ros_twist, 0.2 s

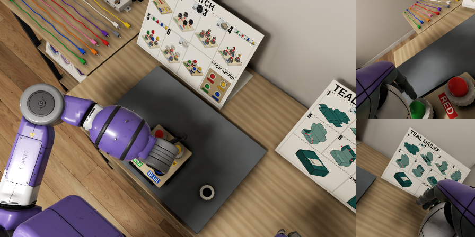R 500 -180 269, 0 0 -100, 100 0 0, 96, tips 15 -12 123, 21 106 124, 4 106 125, -13 107 122. L 460 236 71, 0 0 -100, 18 -98 -1, 31, tips 15 -15 124, 15 -78 126, 6 -44 74, -10 -40 65. Base. Camera 350 -79 987, 26 33 -91, 77 -63 0

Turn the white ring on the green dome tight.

right_twist: {linear: {x: 0.000, y: 0.000, z: 0.000}, angular: {x: 0.00, y: 0.00, z: 0.00}}
right_gripper: {position: 0.096}
right_thumb: {thumb_x: 0.000, thumb_y: 0.000, thumb_z: 0.000}
right_index: {index_x: 0.000, index_y: 0.000, index_z: 0.000}
right_middle: {middle_x: 0.000, middle_y: 0.000, middle_z: 0.000}
right_ring: {ring_x: 0.000, ring_y: 0.000, ring_z: 0.000}
left_twist: {linear: {x: 0.000, y: 0.000, z: 0.000}, angular: {x: 0.00, y: 0.00, z: 0.00}}
left_gripper: {position: 0.023}
left_thumb: {thumb_x: 0.000, thumb_y: -0.005, thumb_z: 0.000}
left_index: {index_x: 0.000, index_y: 0.010, index_z: 0.000}
left_middle: {middle_x: 0.000, middle_y: 0.000, middle_z: 0.000}
left_ring: {ring_x: 0.000, ring_y: 0.000, ring_z: 0.000}
cmd_vel: {linear: {x: 0.000, y: 0.000}, angular: {z: 0.00}}
